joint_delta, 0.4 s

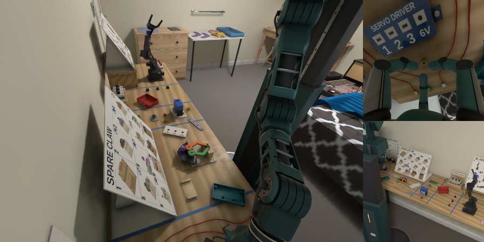R joints -39 43 53 -10 -57 -164, 547 361 40, 0 0 -100, -90 -43 0, 24, tips 0 -20 136, 18 10 136, -18 10 137. Torso joints 670. Base. Camera 736 353 565, -42 -65 -64, -86 51 5

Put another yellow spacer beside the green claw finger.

R499501461494538510494t500503499i496498498m505497498
